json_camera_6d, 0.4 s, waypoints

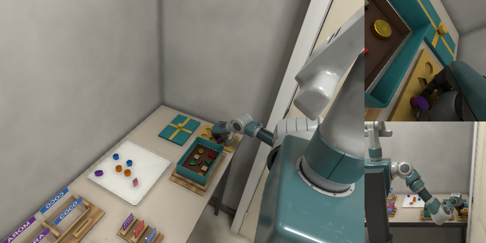R 189 93 1175, 13 58 81, -85 -35 39, 8, tips 15 30 125, 16 61 126, 6 44 65, -10 42 59, -22 41 53. Base. Camera 1628, 4 -78 -63
{"arm": {"position": [0.189, 0.093, 1.175], "rotation": [-0.509, 0.737, -0.444, -0.851, -0.353, 0.389], "gripper": 0.008, "thumb": [0.015, 0.030, 0.125], "index": [0.016, 0.061, 0.126], "middle": [0.006, 0.044, 0.065], "ring": [-0.010, 0.042, 0.059], "little": [-0.022, 0.041, 0.053]}, "base": [0.000, 0.000, 0.000]}

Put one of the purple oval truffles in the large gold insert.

{"arm": {"position": [0.189, 0.095, 1.176], "rotation": [-0.508, 0.738, -0.444, -0.851, -0.353, 0.388], "gripper": 0.012, "thumb": [0.015, 0.027, 0.125], "index": [0.015, 0.064, 0.126], "middle": [0.006, 0.044, 0.065], "ring": [-0.011, 0.042, 0.058], "little": [-0.021, 0.041, 0.052]}, "base": [0.000, 0.000, 0.000]}
